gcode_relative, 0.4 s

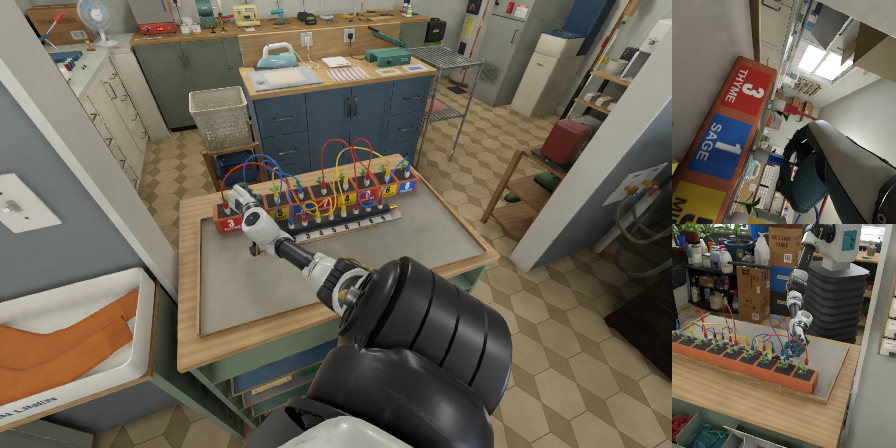R 576 -595 132, 27 -92 -28, 96 24 15, 0, tips 15 39 105, 19 55 107, 6 45 62, -10 42 56, -22 42 51. Base. Head -64 45. Camera 28 -78 704, 31 -63 -71, -90 -44 0

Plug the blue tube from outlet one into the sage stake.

G91 G1 X0.8 Y0.9 Z4.3 A0.0 B0.0 C0.0 S16.1
M100 (thumb) -2.7 -28.7 9.6
M100 (index) -4.9 32.1 9.2
M100 (middle) 0.0 0.2 8.1
M100 (ring) 0.3 -2.4 8.6
M100 (little) 0.6 -2.1 3.9
